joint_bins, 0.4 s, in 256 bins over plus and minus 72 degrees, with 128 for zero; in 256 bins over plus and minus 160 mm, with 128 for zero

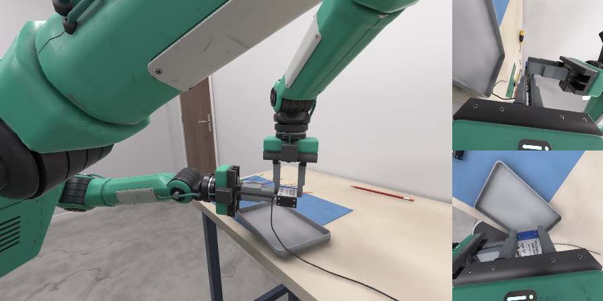R joints 14 116 -27 121 110 -66 22, 385 -512 110, 1 6 -100, -7 -100 -6, 39. L joints 56 -18 -86 81 -136 12 101, 360 -470 106, -4 -100 -8, 0 -8 100, 5. Torso joints 532. Camera -103 -509 300, 95 27 -18, 26 -96 -8

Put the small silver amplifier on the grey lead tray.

126 127 132 129 127 127 131 1 128 128 128 128 128 128 128 0 128
